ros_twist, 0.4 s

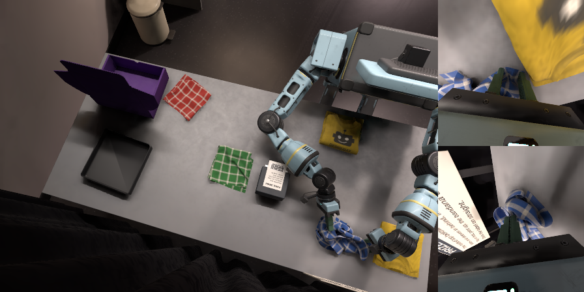R 708 -49 854, 77 41 -50, -44 -23 -87, 1. L 730 123 814, 8 -9 -99, 70 71 -1, 31. Base. Camera 877 -407 2142, -28 -12 -95, -29 96 -4

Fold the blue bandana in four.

right_twist: {linear: {x: 0.000, y: 0.000, z: 0.000}, angular: {x: 0.00, y: 0.00, z: 0.00}}
right_gripper: {position: 0.000}
left_twist: {linear: {x: -0.001, y: -0.002, z: -0.002}, angular: {x: 0.01, y: 0.01, z: 0.00}}
left_gripper: {position: 0.024}
cmd_vel: {linear: {x: 0.000, y: 0.000}, angular: {z: 0.000}}
